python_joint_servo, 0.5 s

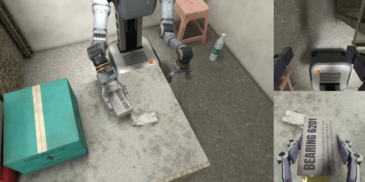R joints 61 18 70 28 -77 165, 779 -319 844, 82 16 -55, 19 -98 0, 70. L joints 45 -16 70 -13 -115 6, 597 96 593, 0 0 -100, 0 -100 0, 106. Torso joints 373. Camera 1212 -388 1590, -52 18 -84, 32 95 1
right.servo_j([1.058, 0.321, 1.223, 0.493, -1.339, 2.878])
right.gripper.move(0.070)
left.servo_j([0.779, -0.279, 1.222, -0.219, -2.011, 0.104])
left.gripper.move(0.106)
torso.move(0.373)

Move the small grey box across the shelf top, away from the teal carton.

right.servo_j([0.911, 0.192, 1.545, 0.461, -1.501, 2.937])
right.gripper.move(0.065)
left.servo_j([0.778, -0.279, 1.224, -0.220, -2.011, 0.104])
